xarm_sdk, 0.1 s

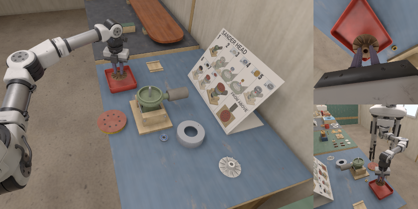R 864 66 887, 0 1 -100, 26 -97 -1, 22. Base. Camera 184 -419 1512, 64 26 -73, 40 -92 3
arm.set_servo_cartesian([864.3, 66.4, 886.7, -179.7, -0.1, 14.9])
arm.set_gripper_position(166)
base.move(0.0, 0.0, 0.0)

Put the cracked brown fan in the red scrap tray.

arm.set_servo_cartesian([862.4, 65.8, 867.7, -179.7, -0.1, 14.9])
arm.set_gripper_position(0)
base.move(0.2, -0.1, 0.0)
